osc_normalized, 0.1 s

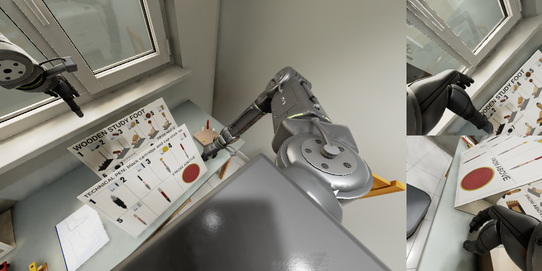R 355 -265 13, 1 1 -100, 38 93 1, 29, tips 13 18 105, 20 60 105, 5 60 105, -8 34 55, -18 33 50. L 563 75 442, 0 0 -100, -100 0 0, 81, tips 13 10 103, 18 -89 104, 3 -90 105, -11 -90 102, -24 -88 86. Base. Head -36 55. Camera 112 -43 710, 46 -34 -82, -59 -81 0

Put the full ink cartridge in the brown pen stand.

[0.003, -0.002, 0.006, 0.002, -0.007, 0.019, 0.27, 0.000, 0.000, 0.000, -0.006, 0.001, 0.001, 0.000, 0.000, 0.000, 0.000, 0.000, 0.000, 0.000, 0.000, 0.000, 0.000, 0.000, 0.000, 0.000, 0.000, 0.000, -1.00, 0.000, 0.000, 0.000, 0.000, 0.000, 0.000, 0.000, 0.000, 0.000, 0.000, 0.000, 0.000, 0.000, 0.000, 0.000, 0.000, 0.000, 0.000, 0.000, 0.000]
